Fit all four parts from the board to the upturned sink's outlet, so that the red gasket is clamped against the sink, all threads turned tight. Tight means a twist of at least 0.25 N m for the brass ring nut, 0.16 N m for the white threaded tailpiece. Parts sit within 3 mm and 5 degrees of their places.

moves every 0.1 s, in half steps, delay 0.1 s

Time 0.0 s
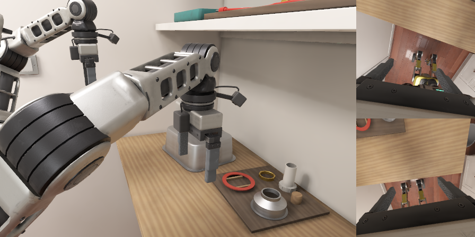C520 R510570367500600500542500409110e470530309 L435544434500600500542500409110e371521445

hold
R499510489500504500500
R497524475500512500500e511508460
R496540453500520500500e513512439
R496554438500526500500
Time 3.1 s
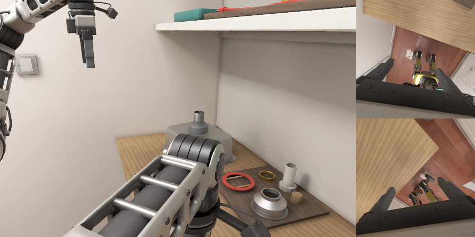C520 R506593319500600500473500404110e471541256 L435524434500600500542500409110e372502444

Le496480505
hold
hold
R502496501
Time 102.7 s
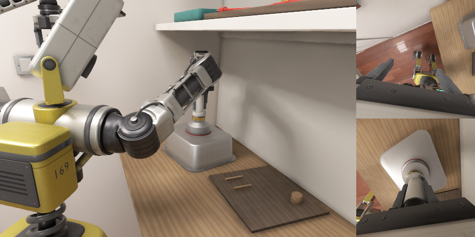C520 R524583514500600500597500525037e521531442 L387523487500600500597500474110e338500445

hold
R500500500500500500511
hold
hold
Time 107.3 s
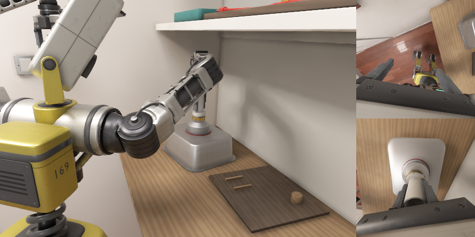C520 R524583514500600500570500571037e522532442 L387523487500600500597500474110e338500445

hold
hold
hold
R508500493500502500513
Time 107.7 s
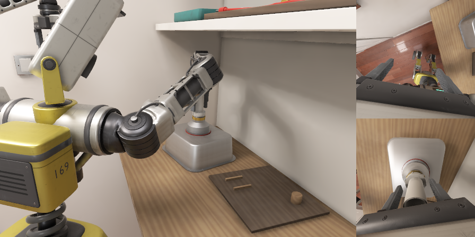C520 R524583514500600500571500571070e522532442 L387523487500600500597500474110e338500445

R519496481
R532492465500500500523
R543490450
R542490436500500500504
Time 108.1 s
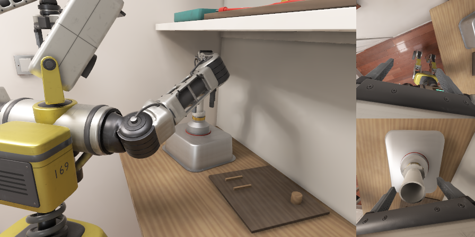C520 R529582509500600500571500570106e526531438 L387523487500600500597500474110e338500445

R528492424
R516492421
R510494424
R508496437
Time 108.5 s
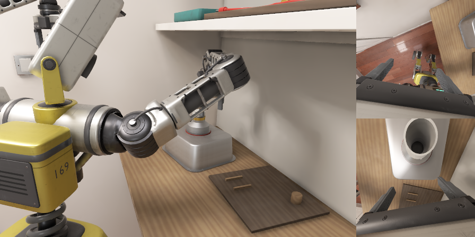C520 R535580490500600501571499570110e539529418 L387523487500600500597500474110e338500445

R505498455
R502498474
hold
hold
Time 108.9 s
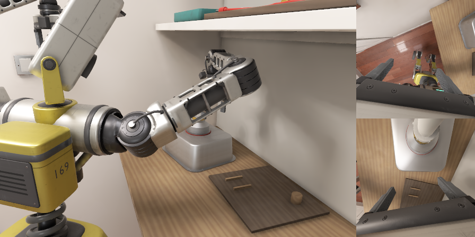C520 R536580483500600500571500570110e542530412 L387523487500600500597500474110e338500445

R500500500
hold
hold
hold
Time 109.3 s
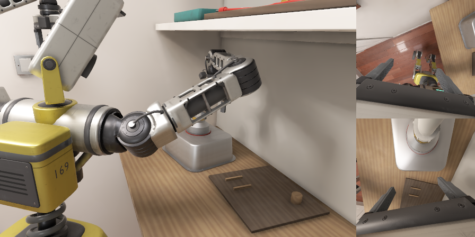C520 R536580483500600500571500570110e542530412 L387523487500600500597500474110e338500445

hold
hold
hold
hold
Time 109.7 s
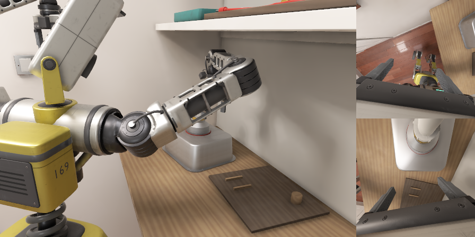C520 R536580483500600500571500570110e542530412 L387523487500600500597500474110e338500445

done
